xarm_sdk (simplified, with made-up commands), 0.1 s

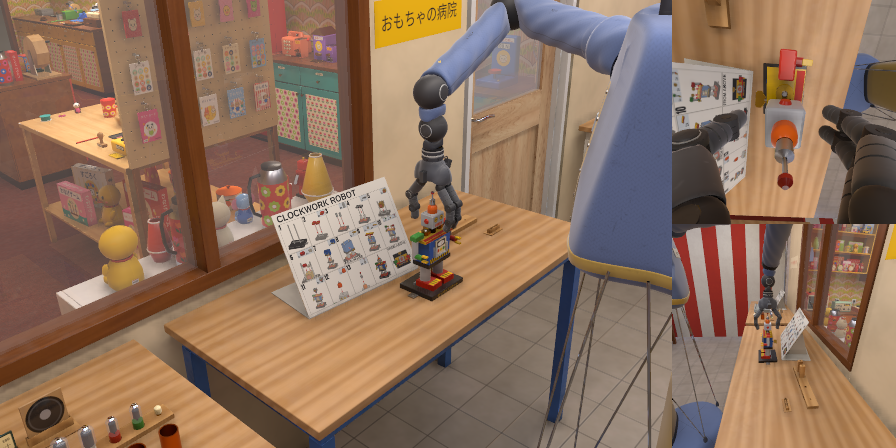R 581 -235 220, 0 0 -100, -95 31 0, 99, tips 0 -61 177, 15 60 178, -15 61 179. Base. Camera 20 1373 1000, 43 -80 -42, -89 -46 -5
arm.set_servo_cartesian([581.0, -235.2, 220.0, 179.9, -0.3, -107.9])
arm.set_gripper_position(554)
arm.move_thumb(0.0, -61.4, 176.9)
arm.move_index(15.2, 60.1, 178.3)
arm.move_middle(-15.2, 60.6, 178.5)
base.move(0.0, 0.0, 0.0)

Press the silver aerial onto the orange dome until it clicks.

arm.set_servo_cartesian([580.2, -235.4, 203.9, 180.3, -0.1, -107.9])
arm.set_gripper_position(555)
arm.move_thumb(0.0, -60.8, 176.6)
arm.move_index(15.2, 60.4, 178.3)
arm.move_middle(-15.2, 60.6, 178.6)
base.move(0.0, 0.1, 0.0)
